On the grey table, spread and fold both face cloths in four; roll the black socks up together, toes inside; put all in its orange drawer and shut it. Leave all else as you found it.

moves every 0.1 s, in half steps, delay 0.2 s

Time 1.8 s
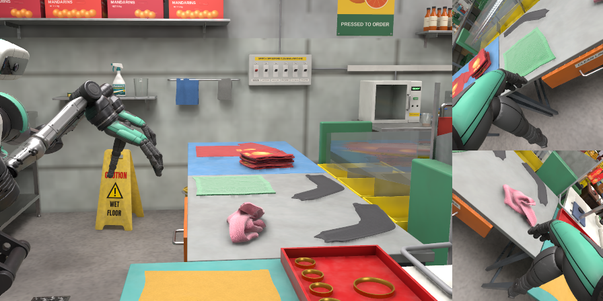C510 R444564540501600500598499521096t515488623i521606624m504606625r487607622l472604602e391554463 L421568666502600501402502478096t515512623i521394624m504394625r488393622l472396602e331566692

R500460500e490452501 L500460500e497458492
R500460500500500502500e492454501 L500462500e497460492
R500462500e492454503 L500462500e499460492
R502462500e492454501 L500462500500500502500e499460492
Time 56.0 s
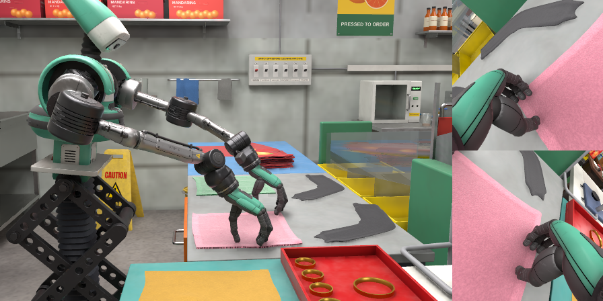C510 R517606535497600500600503504040t515520624i521575626m504574625r487575621l473577609e424526495 L534606597495600500401495510040t515481624i521426625m504426625r487425621l472423609e462539666

R502476500i499499499m500500501 L500478500i500499501m500499501
R510452501 L502454500
R538440507 L508440501
R565446511498496502500i500501500 L514442503i500501499
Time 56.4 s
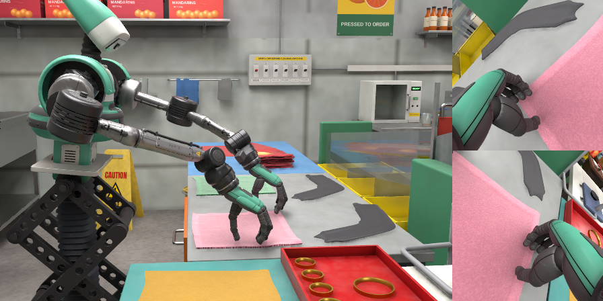C510 R517601535496600500600504504040t515520624i521573625m504575626r487575621l473577609e424525495 L534602596495600500401495510041t515481624i521425626m504425626r487425621l472423609e463537667

R587454517498494502500 L518452503m500501499
R593464518500494502500 L520462502
R583470515500494502500 L516470501500502500500
R569474512 L512472501
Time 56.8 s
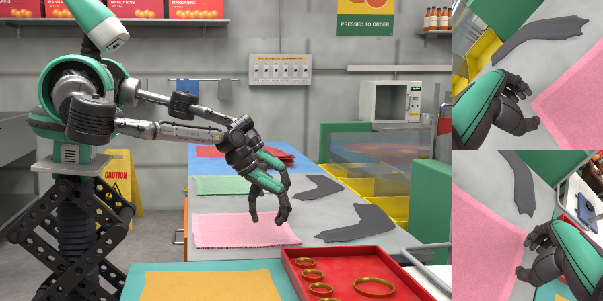C510 R533592537495600500600505507040t515520624i520574625m504575626r487575621l473577609e436529500 L538592597494600500401494510040t515481624i521426625m504426625r487425621l472423609e464533667

R551480508498496500500 L508478501
R536486507 L506484500
R520492504 L504492500
hold
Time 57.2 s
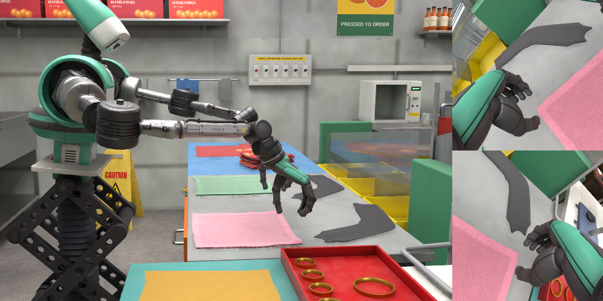C510 R544588539494600499599506510040t515520624i521574625m504575626r487575621l473577609e444531506 L540588597495600500401495511040t515481624i521426625m504426625r487425621l472423609e464531666

hold
hold
hold
hold
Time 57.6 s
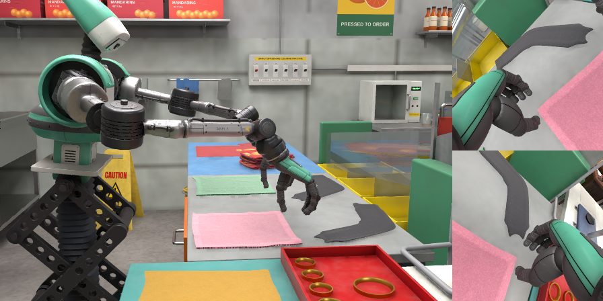C510 R546587539494600499599506510040t515520624i521574625m504575626r487575621l473577609e446531508 L540587597495600500401495510040t515481624i521426625m504426625r487425621l472423609e464530666

R500514498 L502514500
R500540498 L502542498502502500500
R498566496 L504568496
R498578496502500502500 L504580494500504502500
R498570496 L504572494
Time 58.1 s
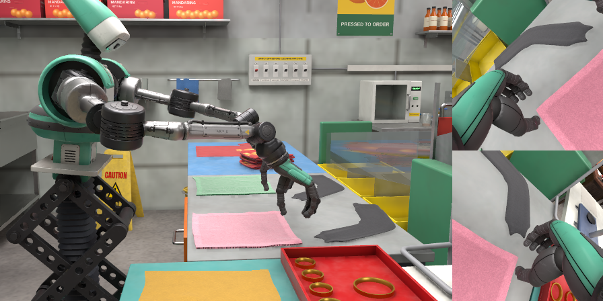C510 R546593539494600499599506510040t515520624i521574625m504575626r487575621l473577609e446534508 L540593597494600501401494511040t515481624i521426625m504426625r487425621l472423609e463534663

R500550498 L502552496
R500528498 L502530500500502500500
R498514500 L500514502
R498506500 L500504500
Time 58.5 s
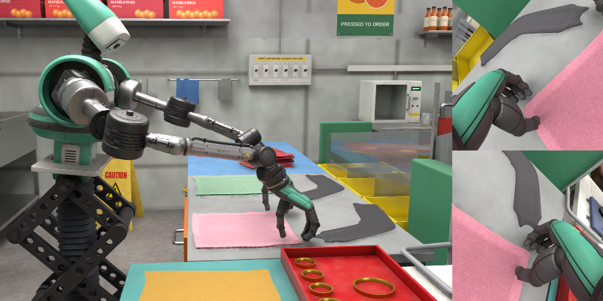C510 R546605538493600500599507510040t515520624i521574625m504575626r487575621l473577609e447538511 L541606596493600501401493513040t515481624i521426625m504426625r487425621l472423609e460539657

hold
hold
Ri501500501
L498504500i500499501
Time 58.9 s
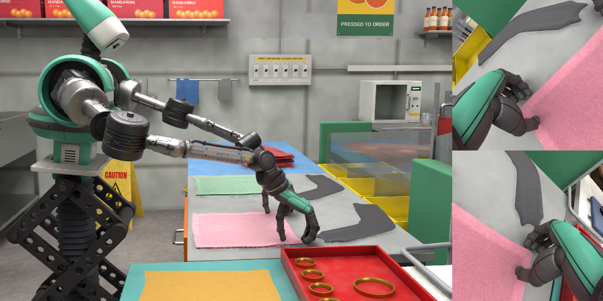C510 R546606538494600499599506510040t515520624i520574625m504574625r487575621l473577609e447538511 L541607596493600501401493514040t515481624i521426625m504426625r487425621l472423609e460539657

hold
Rm500500499
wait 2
Rt500504500i500494500m500496500r500495500l500496500 Lt500495500i500506500m500504500r500505500l500506500
L500506500
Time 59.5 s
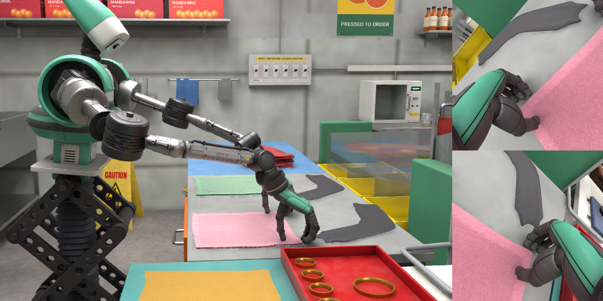C510 R546606538494600500599506510040t515520624i521574626m504574625r487575621l473577609e447538511 L541607596494600501401494514040t515481624i521426626m504426625r487425621l472423609e460539657

Rl500496500 Lm500504500r500505500l500506500
Rt500504500i500494499m500496500r500496500l500496500 Lt500496500i500507499m500504500r500505500l500505500
Ri500494499m500496500r500496500l500495500 Lm500504500r500505500l500505500
R498508500t500504500i500495500m500496500r500496500l500495500 Lt500496500i500506500m500504500r500505500l500505500
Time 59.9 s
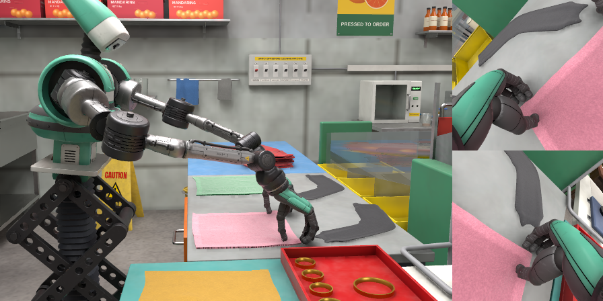C510 R546606538494600500599506510031t515523624i521569626m504570625r487570621l473572609e447538511 L542607596494600501401494514030t515476624i521431626m504431625r487431621l472430609e460539657

Rt500504500i500496500m500496500r500496500l500495500 L498506502t500496500i500504500m500504500r500505500l500505500
Rt500504500i500497500m500496500r500496500l500495500 Lt500495500i500504500m500504500r500505500l500505500
Rt500504500i500495500m500496500r500496500l500495500 Lt500495500i500505500m500504500r500505500l500505500
Rt500504500m500496500r500496500l500494500 Lt500495500i500505500m500504500r500505500l500505500
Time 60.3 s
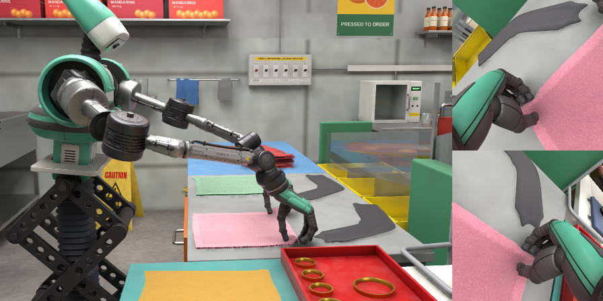C510 R546606538494600500599506510023t515527624i521564625m504565625r487565621l472567609e447538511 L541607596494600501401494514022t515473624i521436625m504435625r487437621l472436609e460539657

R498508498t500505500i500496500m500496500r500496500l500494500 Lt500495500i500505500m500504500r500505500l500505500
Rt500505500i500495500m500496500r500496500l500494500 Lt500495500i500505500m500504500r500505500l501505500
Rt500505500i500495500m500496500r500495500l500494500 L500508500t500494500i500505500m500504500r500505500l501505500
Rt500506500i500495500m500496500r500495500l500494500 Lt500494500i500505500m500504501r500505500l500505500
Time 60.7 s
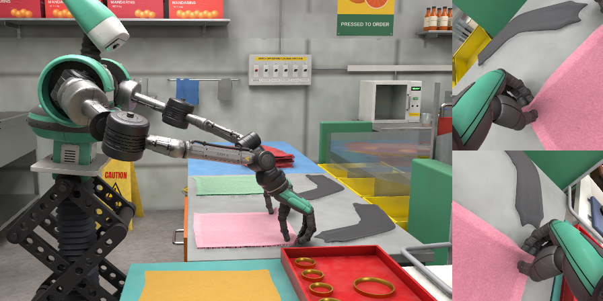C510 R546606538494600500599506510015t515531625i521560625m504560625r487560621l472560609e447538511 L541607596494600501401493514013t515469625i521441625m504440625r487443622l472442609e460539657

Rt500506500i500495500m500496500r500495500l500494500 Lt500493499i500506499m500505500r500505500l500505500
Rt500507499i500494500m500495500r500495500l501494500 Lt500497499i500506499m500505500r500505500l500505500
Rt500502499i500494499m500495500r500495500 Li500506499m500506499r500505500
Ri500493498m500495500r500495500 Li500506499m500506500
